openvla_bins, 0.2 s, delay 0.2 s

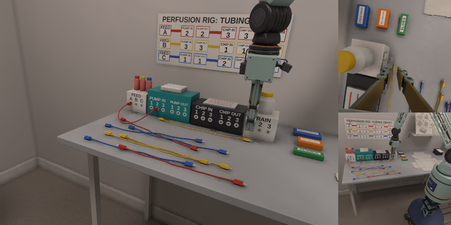R 286 36 775, -2 92 39, -41 35 -84, 19. Base. Camera 343, 6 -95 -32

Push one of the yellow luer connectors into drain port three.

121 137 134 128 130 129 28 128 128 128
